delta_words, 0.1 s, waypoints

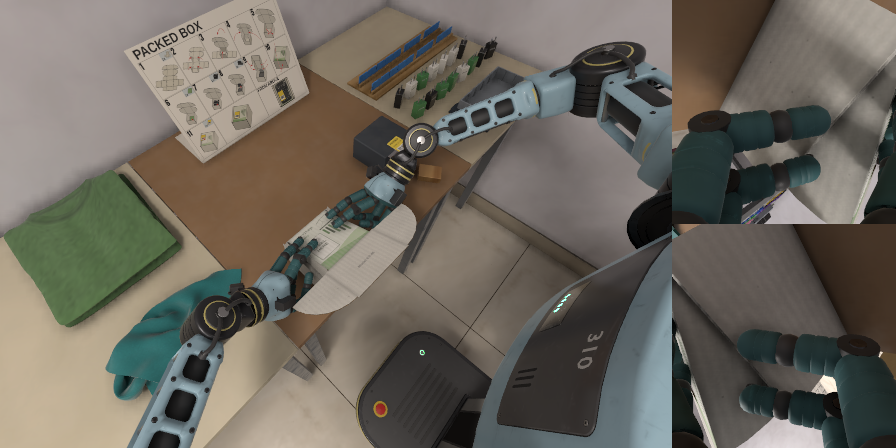R 38 584 327, -53 64 -55, 75 66 4, 43, tips 19 -75 127, 19 -16 106, -19 -19 103, -19 -76 127. L -72 585 215, 53 64 55, 1 -66 75, 43, tips 18 76 127, 19 16 106, -19 15 108, -19 76 126. Base. Camera 654, -2 86 51, 100 2 0

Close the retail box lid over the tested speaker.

R left 3 down 13 away 2 tipaway 8 ccw 9 tipleft 8 close 1t500501499i500500500m500500500r500504502 L left 4 down 16 away 3 tipaway 7 cw 9 tipleft 8 close 2t500499501i500500501m500501498r500498501 B500500500
